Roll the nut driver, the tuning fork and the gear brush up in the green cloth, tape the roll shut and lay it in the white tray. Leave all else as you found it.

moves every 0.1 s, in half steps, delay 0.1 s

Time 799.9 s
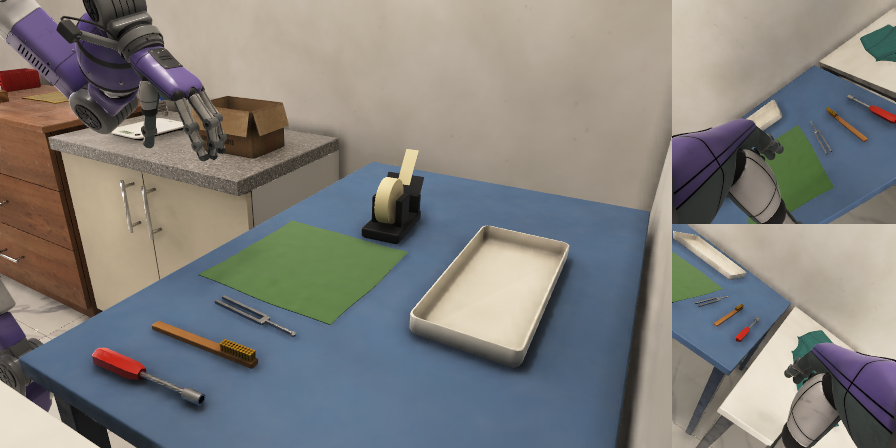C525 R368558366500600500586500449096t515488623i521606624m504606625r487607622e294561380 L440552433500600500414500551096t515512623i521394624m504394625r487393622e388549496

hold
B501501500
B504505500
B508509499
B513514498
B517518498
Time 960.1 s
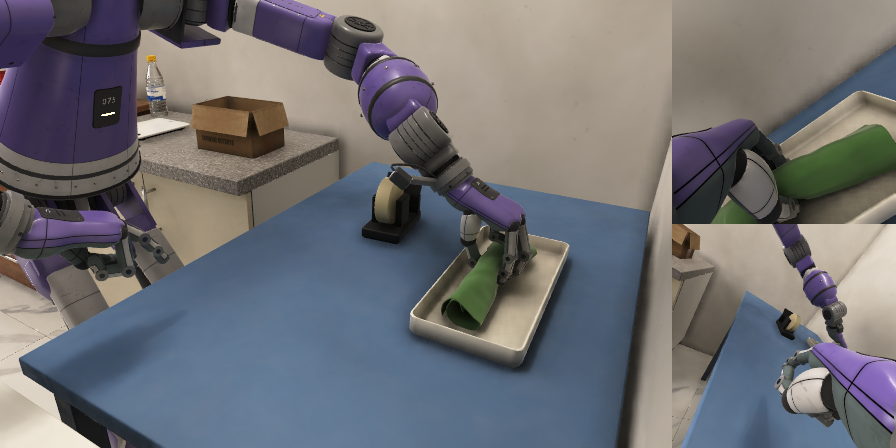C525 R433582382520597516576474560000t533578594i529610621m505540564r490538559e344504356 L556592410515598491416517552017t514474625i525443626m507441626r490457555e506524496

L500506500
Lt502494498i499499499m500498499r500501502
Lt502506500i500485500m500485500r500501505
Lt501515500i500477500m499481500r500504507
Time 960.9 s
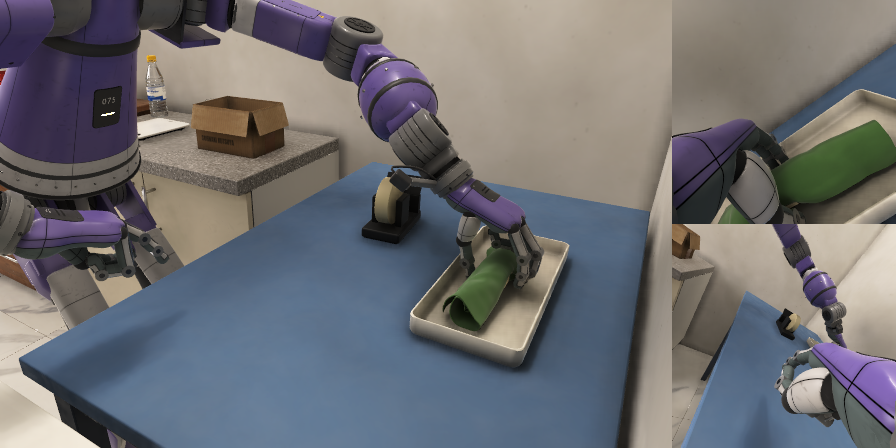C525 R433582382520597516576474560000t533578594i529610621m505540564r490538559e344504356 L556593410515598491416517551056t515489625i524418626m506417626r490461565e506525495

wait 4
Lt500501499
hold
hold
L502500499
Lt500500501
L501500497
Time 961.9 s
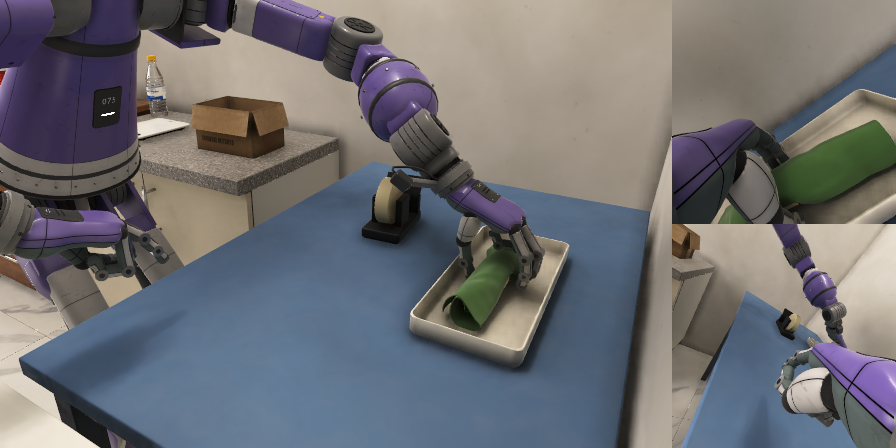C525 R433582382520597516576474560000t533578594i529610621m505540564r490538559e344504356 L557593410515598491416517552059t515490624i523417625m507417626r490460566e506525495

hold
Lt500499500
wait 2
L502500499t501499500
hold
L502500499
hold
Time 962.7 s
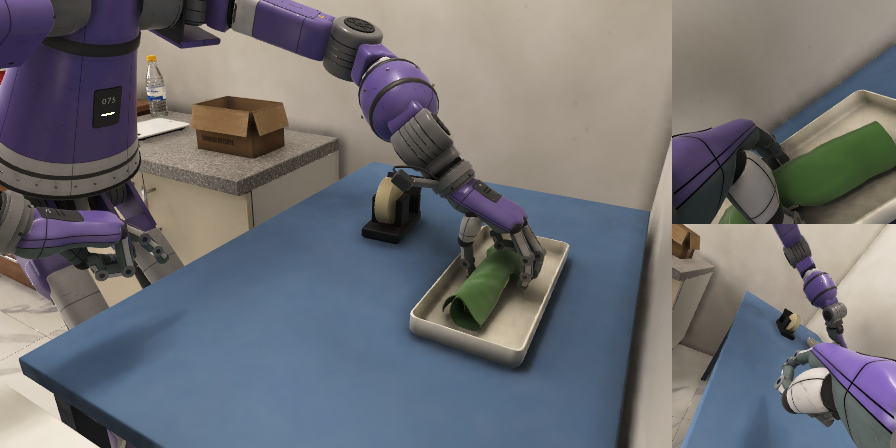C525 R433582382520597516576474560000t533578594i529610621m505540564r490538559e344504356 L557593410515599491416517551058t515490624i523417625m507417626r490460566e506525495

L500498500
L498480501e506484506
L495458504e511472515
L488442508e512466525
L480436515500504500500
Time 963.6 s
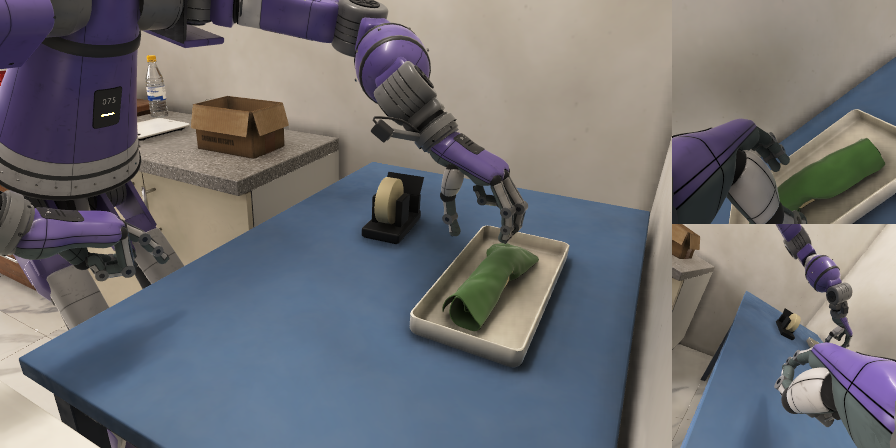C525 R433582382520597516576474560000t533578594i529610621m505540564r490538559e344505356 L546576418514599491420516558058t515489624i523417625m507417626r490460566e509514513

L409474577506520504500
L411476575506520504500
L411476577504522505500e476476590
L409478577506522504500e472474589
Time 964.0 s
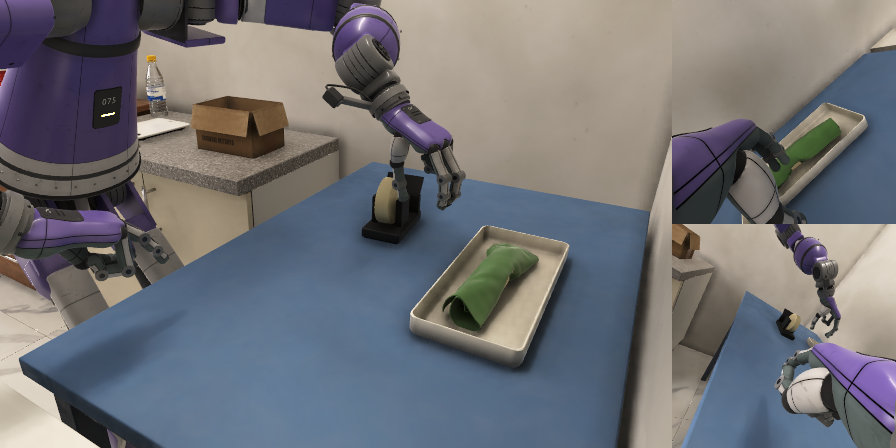C525 R433582382520597516576474560000t533578594i529610621m505540564r490538559e344505357 L529570433511599492428513568058t515489624i523417625m507417626r490460566e507511528

L410484579506524506500e464480585
L412490579506526506500e457484587
L417498581507530508500
L421502582507534510500
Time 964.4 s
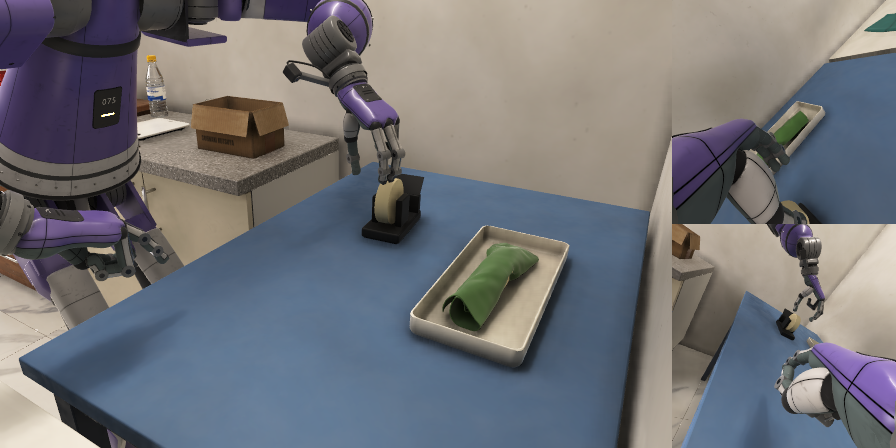C525 R433582382520597516576474560000t533578594i529610621m505540564r490538559e344505357 L510567450507600494440509580058t515489624i523417625m507417626r490460566e500506546

L437508573508536512500
L454512561509538514500
L472512545506530511500
L486508528502520506500
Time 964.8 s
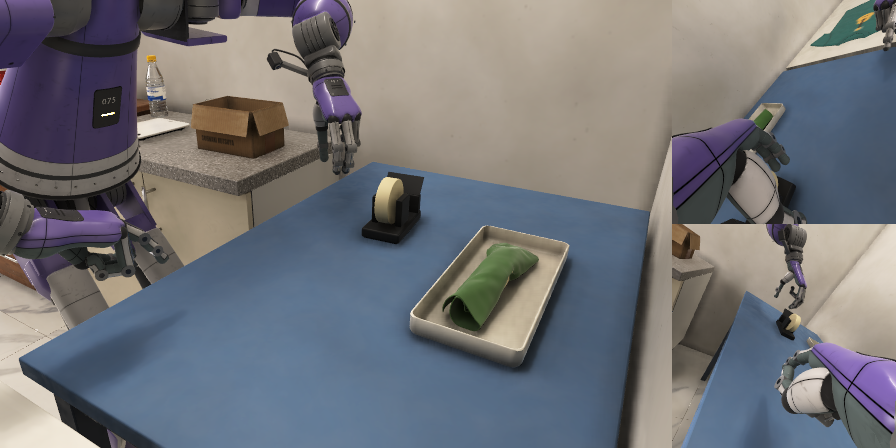C525 R433582382520597516576474560000t533578594i529610621m505540564r490538559e344504356 L496568466498600499463500593058t515489624i523417625m507417626r490460566e487504562

L494506513
hold
L500500500501500502500
hold
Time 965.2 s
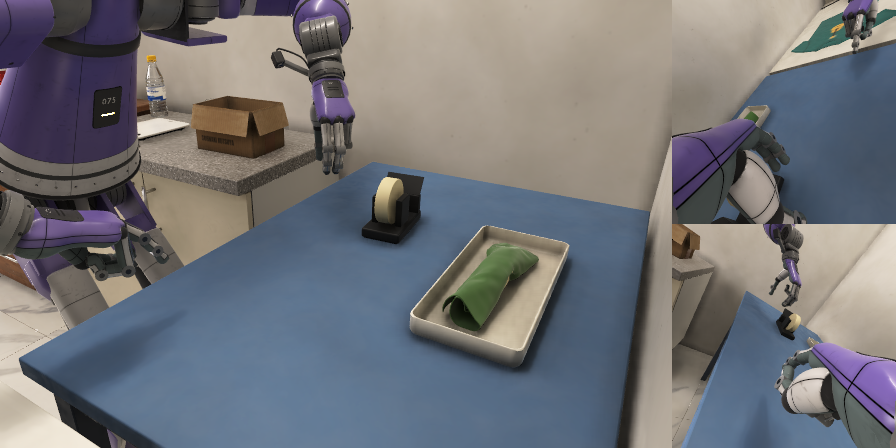C525 R433582382520597516576474560000t533578594i529610621m505540564r490538559e344504356 L494569469496600500471499596058t515489624i523417625m507417626r490460566e484504565

hold
hold
hold
hold
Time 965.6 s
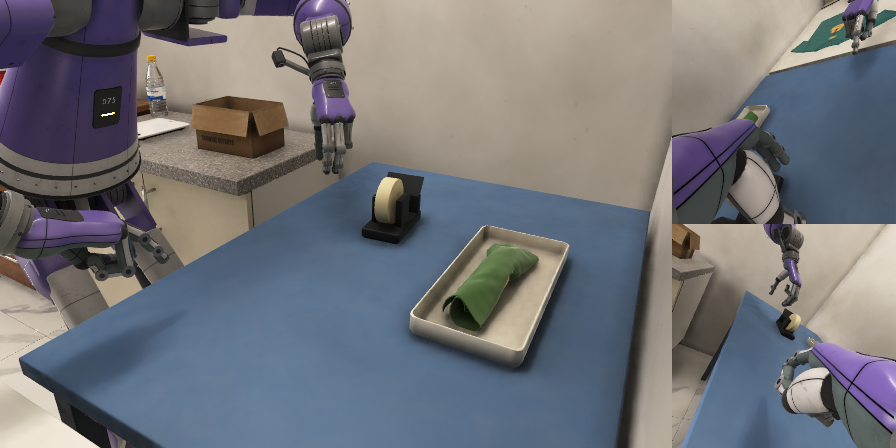C525 R433582382520597516576474560000t533578594i529610621m505540564r490538559e344504356 L494569469495600500471498596058t515489624i523417625m507417626r490460566e484504565

hold
hold
hold
hold
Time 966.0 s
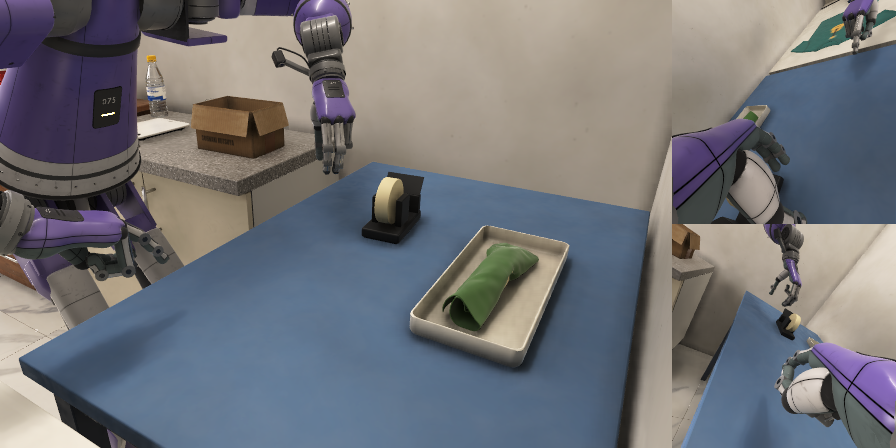C525 R433582382520597516576474560000t533578594i529610621m505540564r490538559e344504356 L494569469495600500471498596058t515489624i523417625m507417626r490460566e484504565

hold
hold
hold
hold
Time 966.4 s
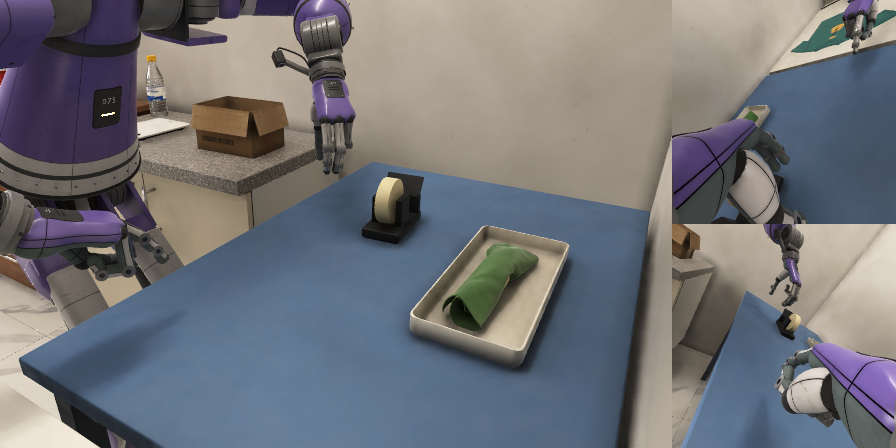C525 R433582382520597516576474560000t533578594i529610621m505540564r490538559e344504356 L494569469495600500471498596058t515489624i523417625m507417626r490460566e484504565

done
